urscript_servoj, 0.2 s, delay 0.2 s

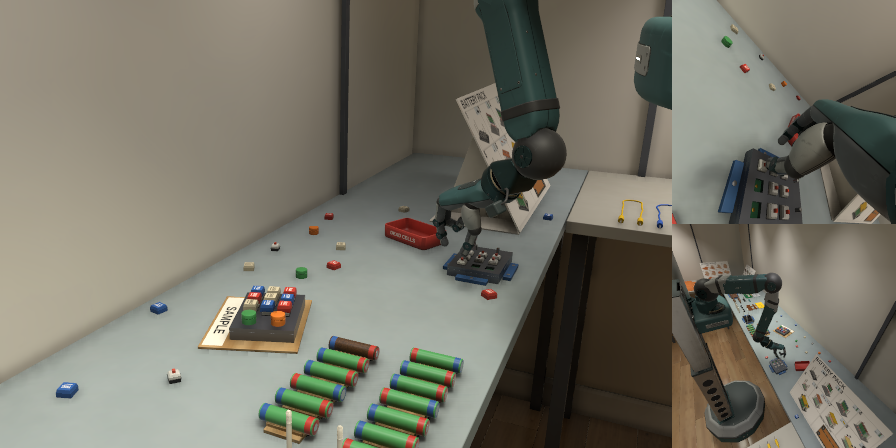R joints 31 76 126 -70 -13, 396 -195 50, 10 -22 -97, 92 -34 17, 14, tips 15 26 125, 16 67 126, 6 44 74. Torso joints 848. Base. Camera 163 833 426, 39 -87 -31, -91 -41 1
servoj([0.5440, 1.3251, 2.1991, -1.2173, -0.2342])
rq_move(218)
set_thumb([0.015, 0.026, 0.125])
set_index([0.016, 0.067, 0.126])
set_middle([0.006, 0.044, 0.074])
set_torso([0.848])
set_base([0.000, 0.000, 0.0000])

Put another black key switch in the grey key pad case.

servoj([0.5184, 1.2381, 2.2312, -1.1585, -0.2522])
rq_move(212)
set_thumb([0.016, 0.025, 0.125])
set_index([0.016, 0.069, 0.126])
set_base([0.000, 0.000, 0.0002])
